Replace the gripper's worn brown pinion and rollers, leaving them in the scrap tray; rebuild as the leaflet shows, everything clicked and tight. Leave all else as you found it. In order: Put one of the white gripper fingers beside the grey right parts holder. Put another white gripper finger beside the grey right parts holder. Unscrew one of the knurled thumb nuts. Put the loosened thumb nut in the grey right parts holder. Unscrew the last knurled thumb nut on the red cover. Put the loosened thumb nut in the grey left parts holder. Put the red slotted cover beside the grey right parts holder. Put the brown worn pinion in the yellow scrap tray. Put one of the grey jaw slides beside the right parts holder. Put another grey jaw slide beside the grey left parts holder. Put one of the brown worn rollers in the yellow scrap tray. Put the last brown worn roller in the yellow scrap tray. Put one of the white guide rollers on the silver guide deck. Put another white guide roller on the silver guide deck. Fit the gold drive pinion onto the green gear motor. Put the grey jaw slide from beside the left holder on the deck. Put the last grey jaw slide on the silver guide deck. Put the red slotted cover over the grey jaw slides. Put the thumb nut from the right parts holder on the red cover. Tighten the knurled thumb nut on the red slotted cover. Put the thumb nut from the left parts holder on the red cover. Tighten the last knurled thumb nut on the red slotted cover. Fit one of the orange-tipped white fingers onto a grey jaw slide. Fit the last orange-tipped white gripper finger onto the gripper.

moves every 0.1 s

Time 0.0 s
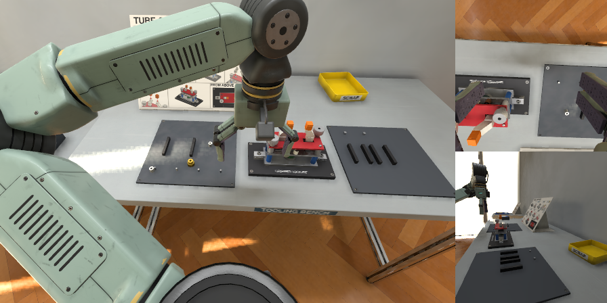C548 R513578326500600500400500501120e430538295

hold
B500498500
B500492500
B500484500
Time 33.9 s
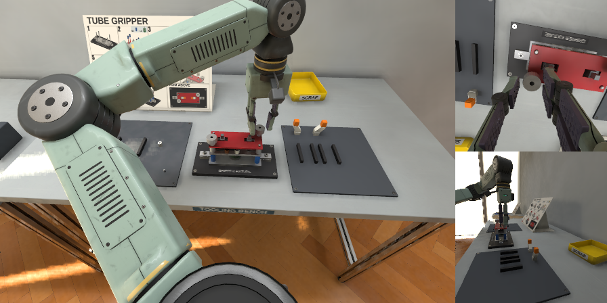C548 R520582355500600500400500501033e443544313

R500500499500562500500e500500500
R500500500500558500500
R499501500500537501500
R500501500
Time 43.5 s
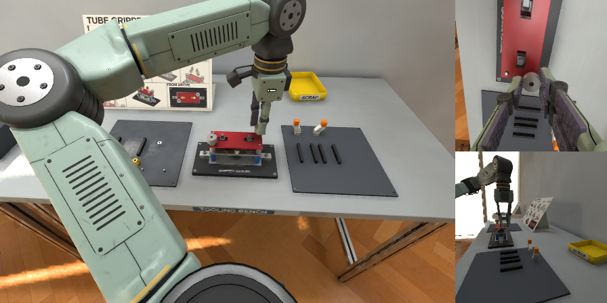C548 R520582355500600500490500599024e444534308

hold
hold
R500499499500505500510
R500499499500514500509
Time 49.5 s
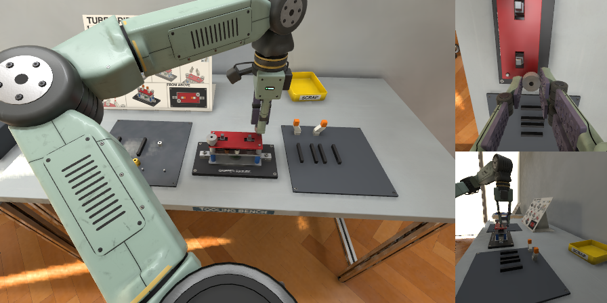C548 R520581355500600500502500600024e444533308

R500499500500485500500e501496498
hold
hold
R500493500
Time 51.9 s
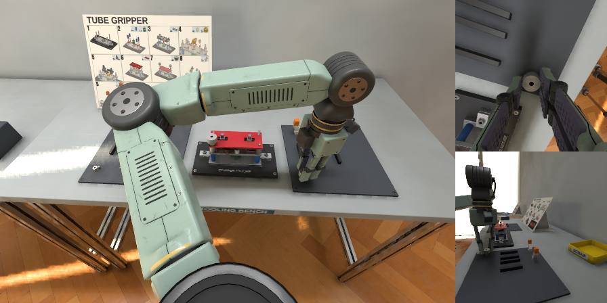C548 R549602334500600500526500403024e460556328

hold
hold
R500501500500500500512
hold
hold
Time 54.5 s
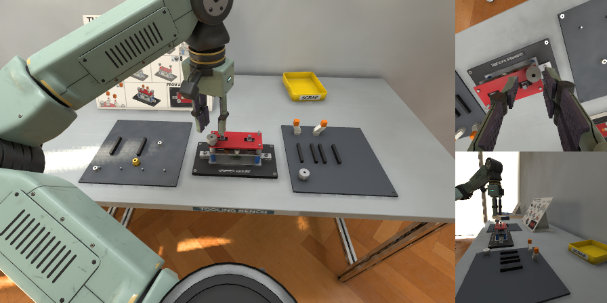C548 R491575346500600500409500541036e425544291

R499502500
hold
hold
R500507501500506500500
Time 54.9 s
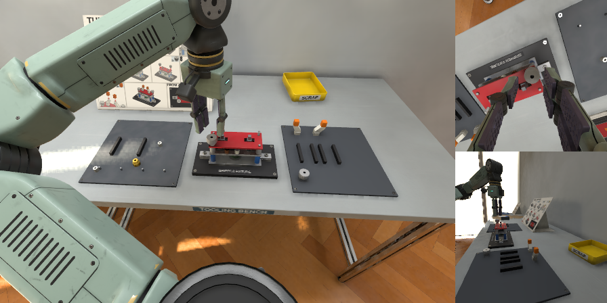C548 R490576346500600500410500544036e425544291

R500513501500511500500
R500516501500509500500
R500513500500505501500
R500508500
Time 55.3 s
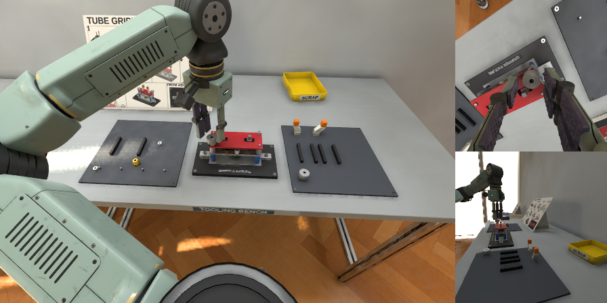C548 R490581347500600500416500554036e424548292

hold
hold
hold
R500500500500500500481
hold
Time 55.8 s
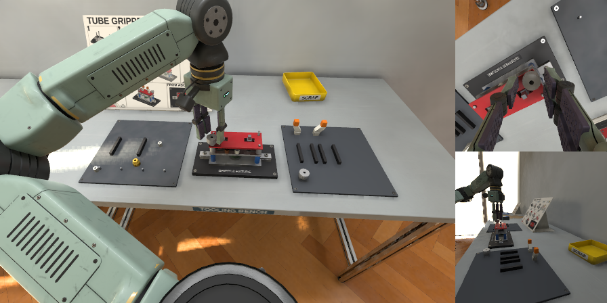C548 R490582347499600500416500555035e424548292

hold
hold
hold
hold
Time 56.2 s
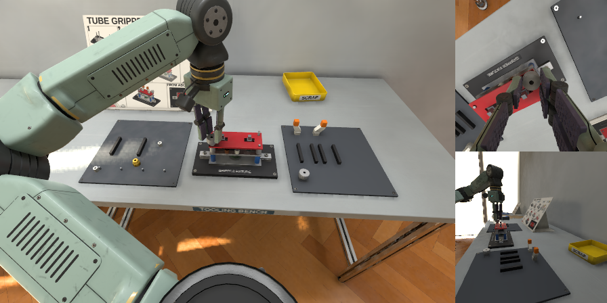C548 R490582347499600500417500555024e424548292

hold
R500500500500500500490
R500500500500497500500
R500500500500492500500
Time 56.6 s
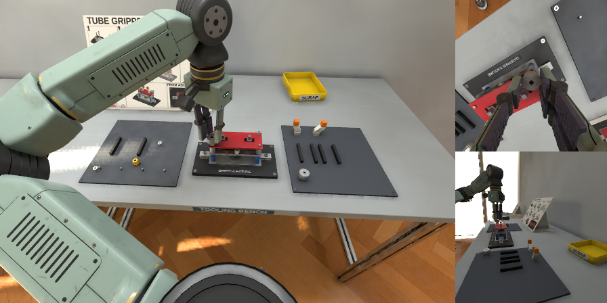C548 R490582347499600500416500555024e424548292

R500500500500478500500
R500500500500459500500
R500500500500445500500e502475486
R500500500500443500500
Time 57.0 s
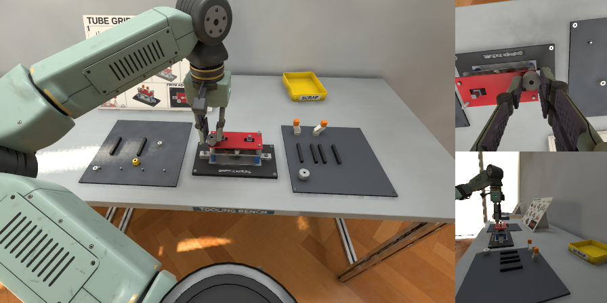C548 R490582347500600500401500516024e424542289

R500500500501441500500
R500500500501442500500e503488493
R500500500500441500500e501497498
R500500500500441500500e501498499
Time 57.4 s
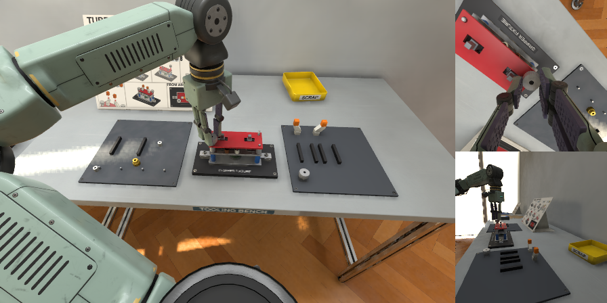C548 R490582347500600500430500429024e426536285

R500500500500441500500e500499500
R500500500500442500500e499502501
R500499500500441500500e499501500
R500499500500441500500e500501500
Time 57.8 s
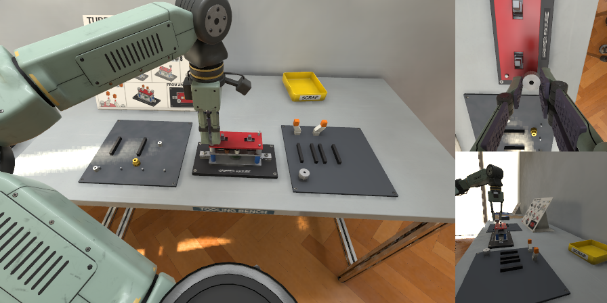C548 R489582347500600500507500400024e426535285

R500499500500442500500e500499499
R500499500501441500500e500500500
R500499500501441500500e499500499
R500499500501441500500e500499499
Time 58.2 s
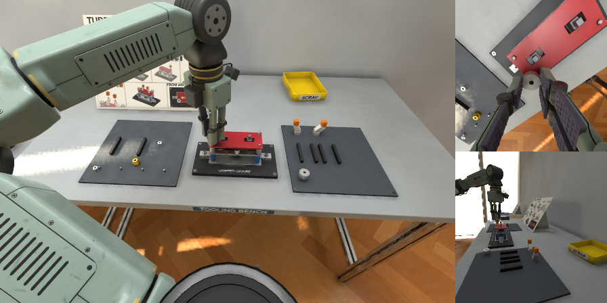C548 R489582347500600500579500438024e425536285

R500499500500440500500e500501500
R500499500500442500500e500499499
R500499500500442500500e501498499
R500499500500441500500e499502501
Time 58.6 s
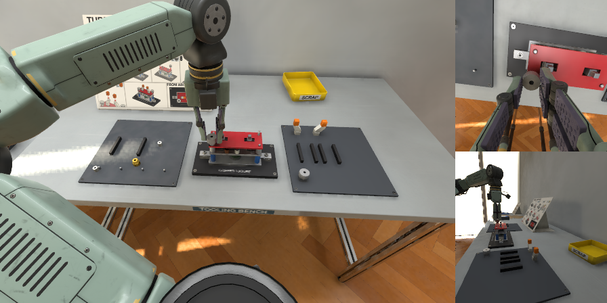C548 R489582346500600500600500509024e425535284

R500499500500442501500e500499500
R500499500500441501500e501498500
R500499500500442501500e500502502
R500499500500441500500e501498500
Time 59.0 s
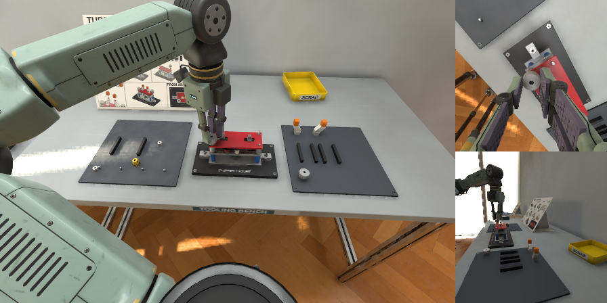C548 R490582347500600500551500586024e425536285

R500499500500442500500e501498500
R500499500500441501500e503490496
R500499500500453501500
R500499500500476500500
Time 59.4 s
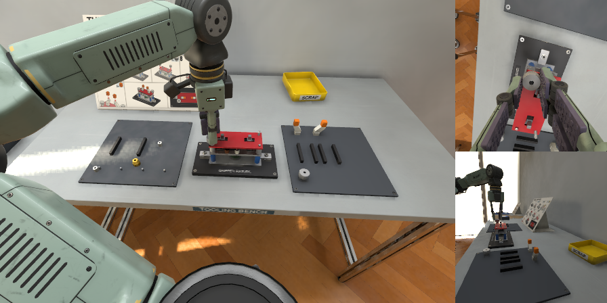C548 R490582347500600500475500597024e426532283

R500499500500494500500
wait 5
R500498500
hold
hold
R500498500500506500510
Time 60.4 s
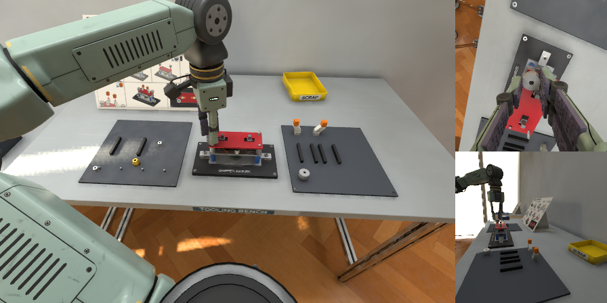C548 R490582347500600500470500595024e427532283

R499498500500514500509
R499498500500533500500
R500501500500550500500
R500501500500560500500e494530516
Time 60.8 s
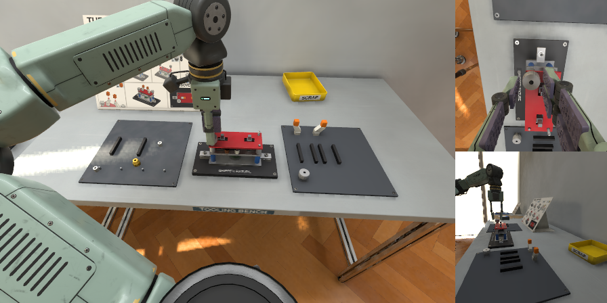C548 R489581347500600500503500600033e425537286

R500501500500562501500e496526514
R500501500500563501500e499513508
R500501500500562500500e500502501
R500500500500561500500e500500500
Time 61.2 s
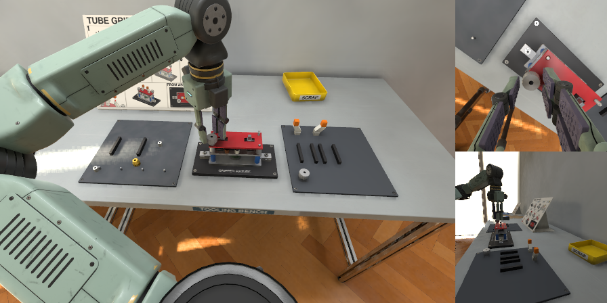C548 R490581347500600500580500560033e424544289

R499500500500561500500e501498500
R500500501500563500500e501498500
R500500501500563500500e500501501
R500500500500562500500e501500501
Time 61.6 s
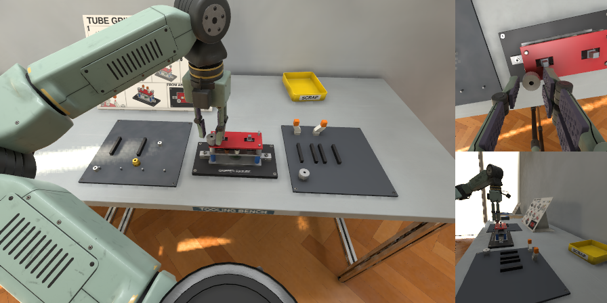C548 R489582347500600500593500464033e424544289

R500500500500561500500e500500500
R500500500500561500500e501499500
R501500500500562500500e501498500
R501500500500562500500e500502502
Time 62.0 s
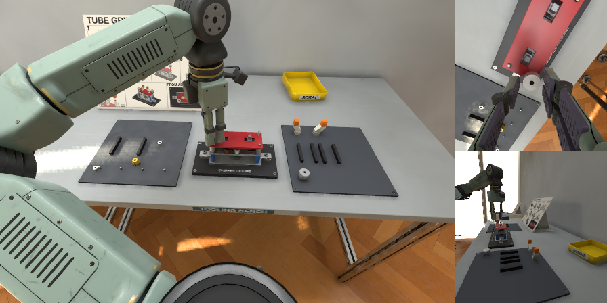C548 R490581347500600500531500405033e424543289

R500500500500562500500e500501501
R500500500500563500500e500498499
R500500500500563500500e500499499
R500500500500562500500e500499499
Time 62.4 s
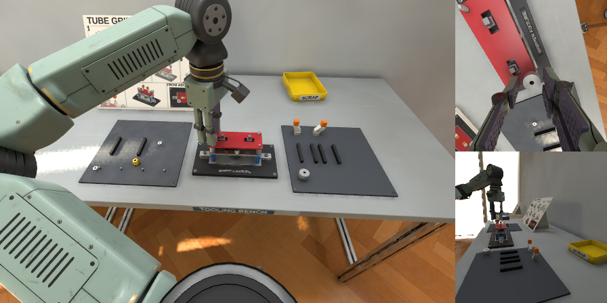C548 R490582347500600500455500411033e424544289

R500501500500561500500e500504502
R500500500500561500500e500501501
R501500499500562500500e501497499
R500500499500562500500e500500500
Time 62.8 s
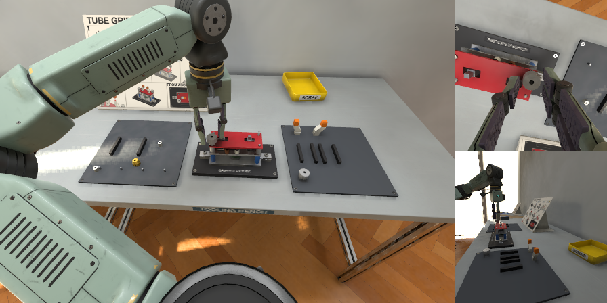C548 R490581347500600500400500490033e424544289

R500500499500558500500
R500500500500536500500
R500501500500514500500
R500500500
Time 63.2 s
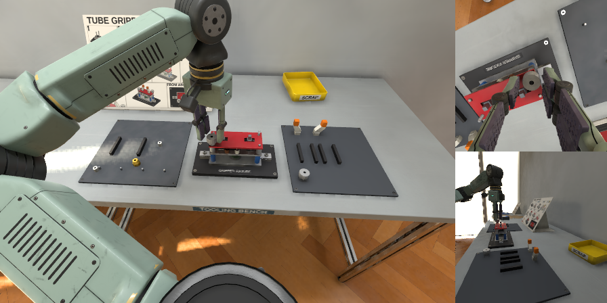C548 R490582347500600500410500544033e424548291

hold
R500500500500499500487
R500500500500494500500
R500500500500486500500
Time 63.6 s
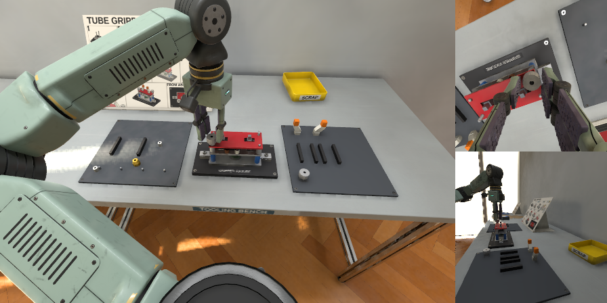C548 R490582347500600500409500542026e424547291

R500500500500469500500e502483492
R500500500500453500500
R500500500500445500500
R500500500500442500493
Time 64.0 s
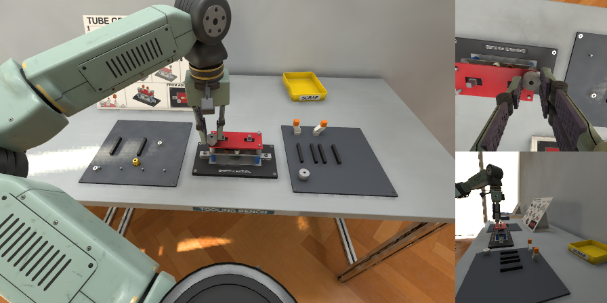C548 R490582347500600500400500495024e424540287

R500500501500442500504e504484493
R500500501500443500500e503492497
R500500501500442500500e501498500
R500500501500442500500e500504503
